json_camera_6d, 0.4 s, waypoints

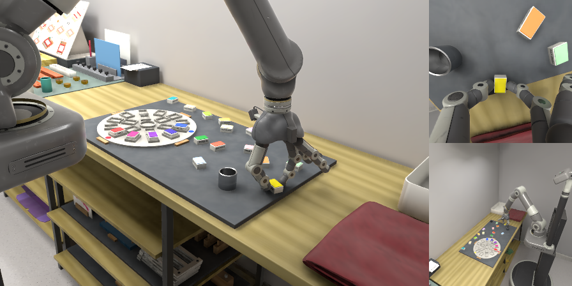R 143 87 923, 3 91 41, 90 -20 39, 25, tips 0 -25 176, 30 123 158, 0 22 178, -30 125 156. Base. Camera 492, 4 -91 -41
{"arm": {"position": [0.143, 0.087, 0.923], "rotation": [-0.440, -0.352, 0.826, 0.898, -0.205, 0.390], "gripper": 0.025, "thumb": [0.000, -0.025, 0.176], "index": [0.030, 0.123, 0.158], "middle": [0.000, 0.022, 0.178], "ring": [-0.030, 0.125, 0.156]}, "base": [0.000, 0.000, 0.000]}

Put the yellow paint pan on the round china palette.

{"arm": {"position": [0.143, 0.082, 0.921], "rotation": [-0.440, -0.352, 0.826, 0.898, -0.205, 0.390], "gripper": 0.006, "thumb": [0.000, -0.016, 0.173], "index": [0.030, 0.113, 0.166], "middle": [0.000, 0.006, 0.173], "ring": [-0.030, 0.116, 0.164]}, "base": [0.000, 0.000, 0.000]}
